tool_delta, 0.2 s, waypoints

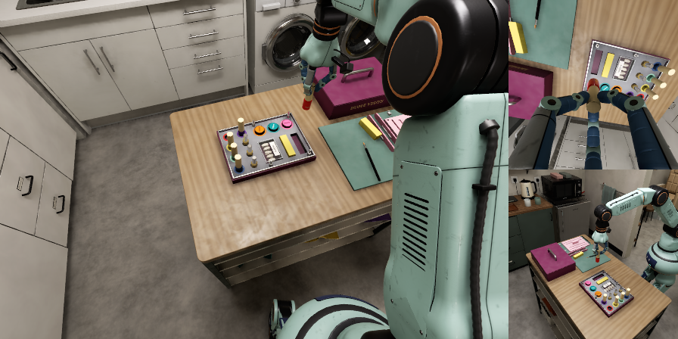R 160 451 544, 0 100 0, -100 0 -2, 15, tips 0 -15 146, 14 8 146, -13 8 146. Base. Head 7 59. Camera 700, 0 85 52, 100 0 0

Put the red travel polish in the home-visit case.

R497551497500500505485t500514493i482490490m517490489
